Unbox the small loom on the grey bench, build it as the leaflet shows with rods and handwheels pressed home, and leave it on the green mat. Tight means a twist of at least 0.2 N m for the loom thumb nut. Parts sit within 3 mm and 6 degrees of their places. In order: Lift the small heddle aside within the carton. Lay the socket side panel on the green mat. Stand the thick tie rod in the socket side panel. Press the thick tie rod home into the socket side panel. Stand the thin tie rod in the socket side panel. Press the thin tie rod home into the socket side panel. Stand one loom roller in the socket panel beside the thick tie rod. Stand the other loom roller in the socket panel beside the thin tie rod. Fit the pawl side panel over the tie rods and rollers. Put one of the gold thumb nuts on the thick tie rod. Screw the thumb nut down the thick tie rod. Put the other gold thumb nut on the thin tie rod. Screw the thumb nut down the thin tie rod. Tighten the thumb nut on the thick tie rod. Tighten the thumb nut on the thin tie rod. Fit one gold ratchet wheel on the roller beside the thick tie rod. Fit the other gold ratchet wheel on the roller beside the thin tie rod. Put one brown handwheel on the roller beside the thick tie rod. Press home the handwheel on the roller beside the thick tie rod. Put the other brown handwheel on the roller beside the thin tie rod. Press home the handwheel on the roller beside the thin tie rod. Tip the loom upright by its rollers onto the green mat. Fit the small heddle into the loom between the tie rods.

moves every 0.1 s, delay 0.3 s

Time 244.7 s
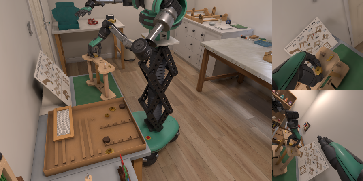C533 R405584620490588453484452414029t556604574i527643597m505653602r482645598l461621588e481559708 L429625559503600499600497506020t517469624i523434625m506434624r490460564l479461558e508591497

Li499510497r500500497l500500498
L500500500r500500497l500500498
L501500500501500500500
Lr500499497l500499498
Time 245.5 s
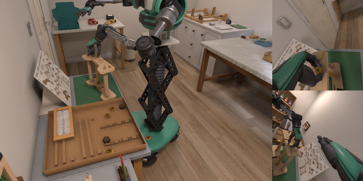C533 R405584620490588453484452413029t556604574i527643597m505653602r482645598l461621588e481559708 L429625559501600500588499453019t516468624i524435625m505434624r491459557l479460552e511586489

L500500500501544500500
L500500500501553500500t499482493r500499499l500499499
L500500500502556501500
L500500500502542501500
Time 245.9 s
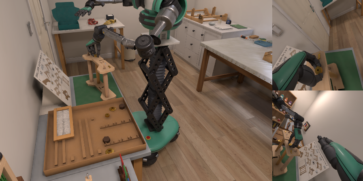C533 R405584620490588453484452413029t556604574i527643597m505653602r482645598l461621588e481559708 L429625559503600501565499424019t515468624i524435625m505434624r490459557l478459552e509584489

L500499501
L500499500500505500500
hold
hold
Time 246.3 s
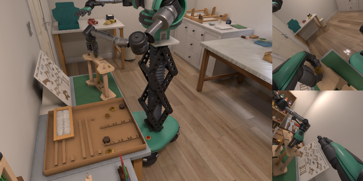C533 R405584620490588453484452413029t556604574i527643597m505653602r482645598l461621588e481559708 L429625559502600501515501401019t514468623i524435625m505434624r490458556l478458551e501582494

hold
Lt502483495m501509497r500499500
hold
hold
hold
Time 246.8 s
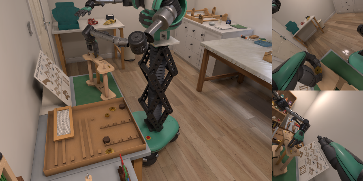C533 R405584620490588453484452413029t556604574i527643597m505653602r482645598l461621588e481559708 L429625559502600501514501401019t514468623i524435625m505433625r490458556l478458551e501582495

L501499500500506500500
L500499500499516500500
L500499500500533500500
L499499500501547500500
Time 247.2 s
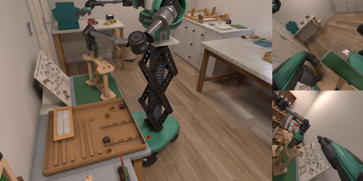C533 R405584620490588453484452413029t556604574i527643597m505653602r482645598l461621588e481559708 L429625559502600501514501401019t514468624i524435625m507433625r490457556l478458551e501582495

L500500500501555500500
L500499501501554501500t502482494
L500499501501535500500
L501499500500515500500
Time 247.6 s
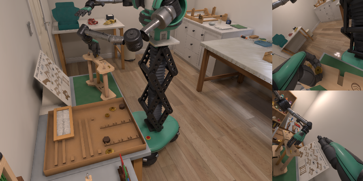C533 R405584620490588453484452413029t556604574i527643597m505653602r482645598l461621588e481559708 L429625559503600501465502406019t514468624i524435625m507433625r490457556l478458551e490577507

hold
L501499499500500500500
hold
L500499500
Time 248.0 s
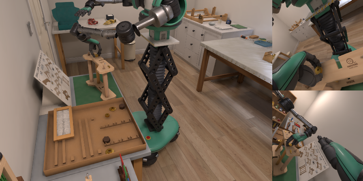C533 R405584620490588453484452414029t556604574i527643597m505653602r482645598l461621588e481559708 L429625559502600500430502429019t514468624i524435625m507433625r490457556l478458551e484574515

Lt502486496i499507498m499507497
L500499500500503500500t501495499i500502499m500503499
L500499500500505500500t500501500i500499500m500499500
L500500500500496500500t500501500i500499500
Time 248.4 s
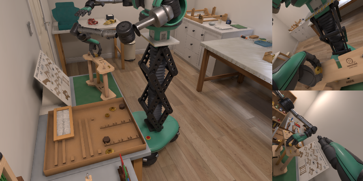C533 R405584620490588453484452413029t556604574i527643597m505653602r482645598l461621588e481559708 L429625559502600501430502429019t514468624i524435625m507433625r490457556l478458551e484574515

L501500500500482500500t500502500i500498500m500498500e509505482
L501500499499464500500i500498500m500498500
L501500499499450499500t500501500
L501500499499442499500i499500500m501500500
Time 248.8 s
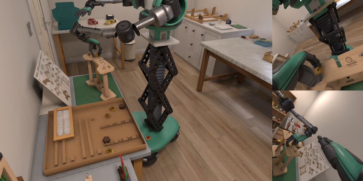C533 R405584620490588453484452414029t556604574i527643597m505653602r482645598l461621588e481559708 L429625559502600500432502427023t514470624i524434625m506432625r490457556l478458551e485574513

L501500500499440500500i500501500m500501500e540513458
L501500500499441500500
L501500501499442500500
L501500501499443500500t500501500r500500501l500500501e529515485
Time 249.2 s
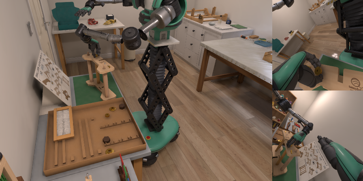C533 R405584620490588453484452413029t556604574i527643597m505653602r482645598l461621588e481559708 L429625559503600500494500400026t514471624i524432625m507430625r490457556l478458551e499581497

L501500501499443501500
L500500500499441501500t500501500
L499500499499440500500
L499500498499440500500
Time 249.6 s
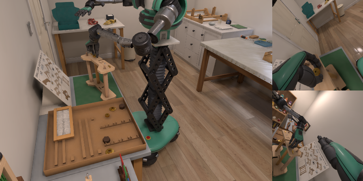C533 R405584620490588453484452414029t556604574i527643597m505653602r482645598l461621588e481559708 L429625559503600500568498426026t514472624i524433625m507430625r490457556l478458551e510585490

L499500498498440500500m500503499
L500500498498445500500m499505499e480512534
L500500500499454500500t501499500i499501500m499501499r500503508l501503506
L499499500499472500500t501496500i499504500m500499500r500503509l501503508
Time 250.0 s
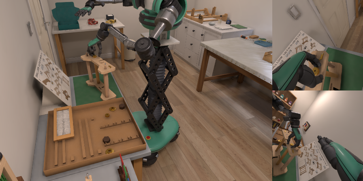C533 R405584620490588453484452414029t556604574i527643597m505653602r482645598l461621588e481559708 L429625559502600501600498500027t514473624i524433625m507429625r490457557l478458552e508593498

L500500501499491499500
L500500500499510499500t501500500i499500500
L501500499500523500500t501493498i499503499m500503499r500499499l500499499
L501500499501538500500t501486496i499506498m499507498r500500497l501500497e514488469
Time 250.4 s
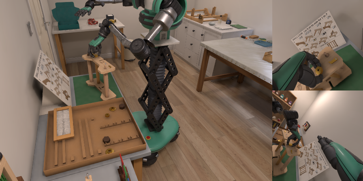C533 R405584620490588453484452413029t556604574i527643597m505653602r482645598l461621588e481559708 L429625559502600501586498551024t515471624i524434625m506430625r490460565l479461558e503595506

L501500500501549500500t501481493i499510497m499509497l501500497
L500500500502556500500t501483494r500500497l501499497
L500500500502556500500t500483494i499511497m500508498r500500497l501500498
L500499499502540501500r500500497l500500498
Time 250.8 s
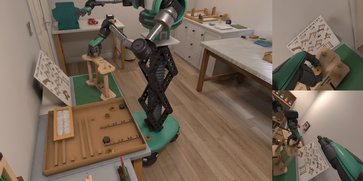C533 R405584620490588453484452414029t556604574i527643597m505653602r482645598l461621588e481559708 L429625559503600500599497515020t516468624i523434625m506433624r490460564l479461557e508591496

L500499500502519501500m500507498r500500497l500500498
Lt500484495i499509497m500506498l500500498
L500499500t499489497i499507498m500504499r500499497l500499498
L500499500500500500500
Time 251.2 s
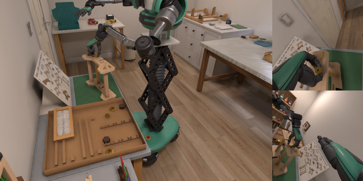C533 R405584620490588453484452413029t556604574i527643597m505653602r482645598l461621588e481559708 L429625559502600500589498454019t516468623i524435625m506434624r490460560l479461554e511586489

L500499500500505500500l500499499
L500500500500513500500r499499499l500499499
L500500500500528500500
L500500500501543500500
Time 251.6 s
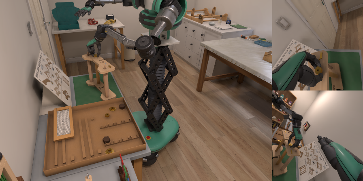C533 R405584620490588453484452413029t556604574i527643597m505653602r482645598l461621588e481559708 L429625559502600501588499452020t515469624i524435625m506433624r491459557l479460552e511586489

L500500500501553500500t500487496m500505498r500498499
L500500499502556500500t500484495i499508498m500506498
L500499500502542500500t500482494i499509498m500507498
Li499509497
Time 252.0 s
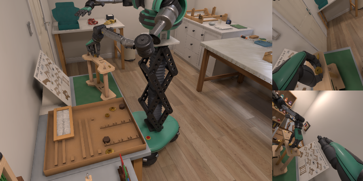C533 R405584620490588453484452413029t556604574i527643597m505653602r482645598l461621588e481559708 L429625559502600500558499419020t515469624i524435625m506433624r490458556l478459551e507582490

L500500501500505500500i499510497m500508497
Lt500488496i499507498m500506498l500499500
hold
hold
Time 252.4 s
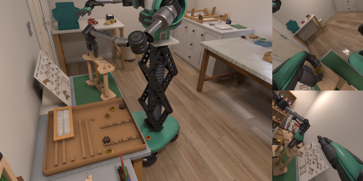C533 R405584620490588453484452413029t556604574i527643597m505653602r482645598l461621588e481559708 L429625559503600501515500401019t514468624i524436625m506433624r490457556l478459551e501581494

hold
hold
L500500499
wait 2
L501500499500507500500
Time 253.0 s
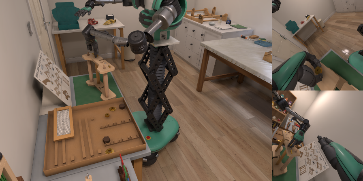C533 R405584620490588453484452413029t556604574i527643597m505653602r482645598l461621588e481559708 L429625559502600501515500401019t514468624i524436625m506433624r490457556l478458551e501581495

L501501499501516501500
L500501500501532501500
L499501500501547500500
L499501501500556500500t501486496i499508498m500507498
L500500501501554500500t501484495i498509497m500508497
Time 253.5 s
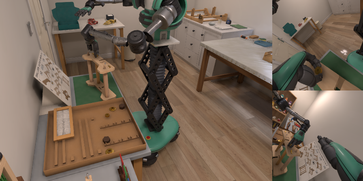C533 R405584620490588453484452413029t556604574i527643597m505653602r482645598l461621588e481559708 L429625559502600501500501400019t514468623i524436625m506433624r490457556l478458551e497580498

L500500501501535500500t501482494i498511497m500509497
L501500500500515500500
Lt500485496i499509498m500507498
Lt500487496i499508498m500506498
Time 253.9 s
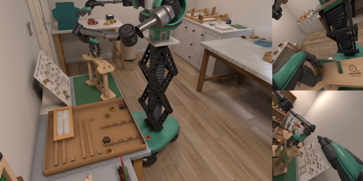C533 R405584620490588453484452413029t556604574i527643597m505653602r482645598l461621588e481559708 L429625559502600501434502425019t514468623i524436625m506433624r490457556l478458551e485574514

Lt500488497i499507498
Lt501486496i499508498m500507498
Lt501489497i499507498m500506498
L500501499500503499500t500496499i500502499m500502499
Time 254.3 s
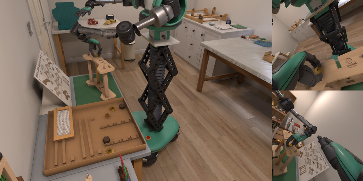C533 R405584620490588453484452413029t556604574i527643597m505653602r482645598l461621588e481559708 L429625559502600501430502429019t514468624i524436625m506433625r490457556l478458551e485574514

L500501499500505499500t500501500i500499500m500499500
L500501499500496500500t500501500i500499500m500499500
L500501499499482500500t499502500i500498500m500498500e509505482
L501501499499464500500t500502500m500498500
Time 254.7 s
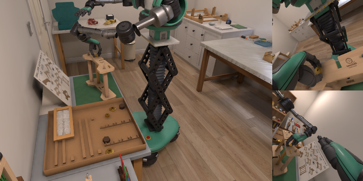C533 R405584620490588453484452413029t556604574i527643597m505653602r482645598l461621588e481559708 L429625559502600501428502430020t514469624i524435625m506433625r490457556l478458551e484573516

L501501499499450500500i500498500
L502501499499441500500t502502500i499498500
L501500499500439499500m500501500e540513458
L501500500500440500500
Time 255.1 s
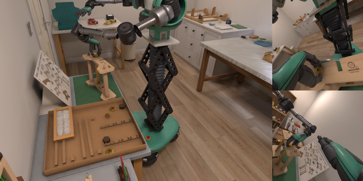C533 R405584620490588453484452414029t556604574i527643597m505653602r482645598l461621588e481559708 L429625559502600500454501411024t513471624i524433625m506430625r490457556l478458551e491577505

L501500500499442500500
L501501501499444500500e527510483
L500501500499444500500t499499500m500502499
L500501499499443500500m500503499
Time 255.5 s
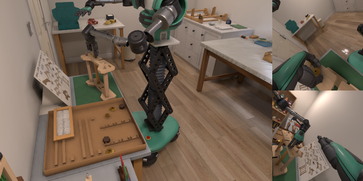C533 R405584620490588453484452413029t556604574i527643597m505653602r482645598l461621588e481559708 L429625559503600500534499406027t514472624i523432625m506429625r490457556l478458551e505581490

L499501498498441500500i501498501
L499502497498440500500m499505499
L499502496498439500500m498507499
L499503494498444499500i501496501
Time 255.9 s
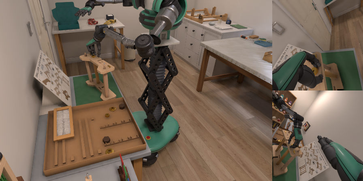C533 R405584620490588453484452414029t556604574i527643597m505653602r482645598l461621588e481559708 L429625560503600501590498457027t514472624i523433625m507427625r490457556l478458551e510587490

L499501496498452500500t501502501i500499501m499504500r500502505l501502504
L501501497498469499500t501498501i500505500m500506500r500503510l501503509
L502501498i500505500
L502501497499507499500t501496500m500506500
